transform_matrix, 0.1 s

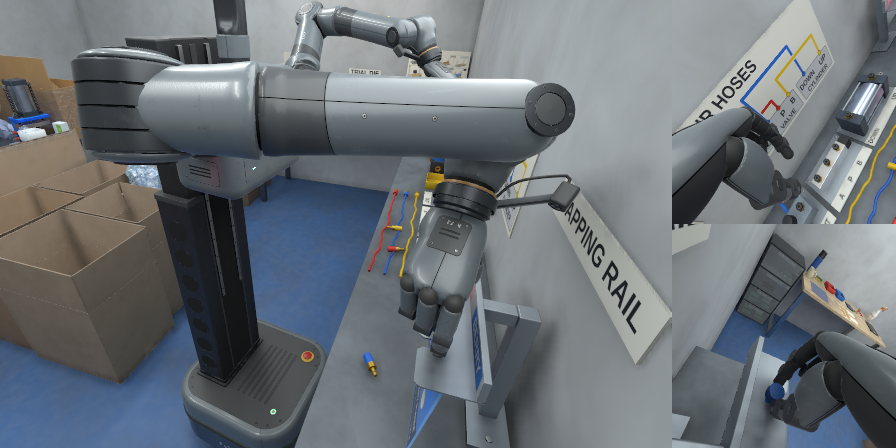R 567 -348 1058, 0 0 -100, -15 -99 0, 6, tips 15 31 123, 25 61 125, 6 45 63, -14 42 56. L 437 327 1141, -1 0 -100, -95 30 1, 13, tips 17 -26 124, 25 -67 125, 6 -44 75, -13 -40 67. Base. Camera 564 -643 1358, -33 79 -51, 91 41 3
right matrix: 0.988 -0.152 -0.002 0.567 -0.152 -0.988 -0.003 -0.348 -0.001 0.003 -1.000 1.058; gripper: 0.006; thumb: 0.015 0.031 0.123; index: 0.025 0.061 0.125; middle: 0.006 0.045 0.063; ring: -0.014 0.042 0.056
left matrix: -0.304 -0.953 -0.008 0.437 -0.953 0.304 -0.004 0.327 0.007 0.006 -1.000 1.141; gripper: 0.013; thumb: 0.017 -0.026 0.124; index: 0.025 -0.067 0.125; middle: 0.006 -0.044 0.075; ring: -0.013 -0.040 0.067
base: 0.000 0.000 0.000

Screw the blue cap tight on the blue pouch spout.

right matrix: 0.988 -0.152 -0.002 0.568 -0.152 -0.988 -0.003 -0.347 -0.001 0.003 -1.000 1.059; gripper: 0.007; thumb: 0.015 0.030 0.123; index: 0.025 0.061 0.124; middle: 0.006 0.044 0.064; ring: -0.013 0.043 0.056
left matrix: -0.304 -0.953 -0.008 0.438 -0.953 0.304 -0.005 0.327 0.007 0.006 -1.000 1.141; ring: -0.013 -0.040 0.066
